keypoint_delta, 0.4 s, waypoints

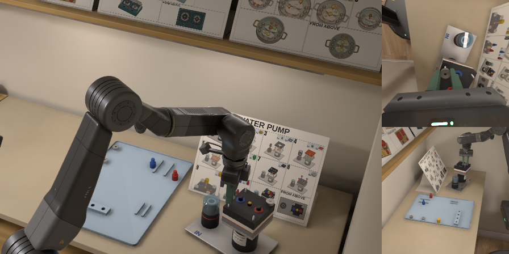R 152 1011 1153, 0 100 0, 28 0 96, 24. Base. Camera 1219, 2 56 83, 100 -4 0

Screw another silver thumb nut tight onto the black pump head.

R497500501507500522494500477
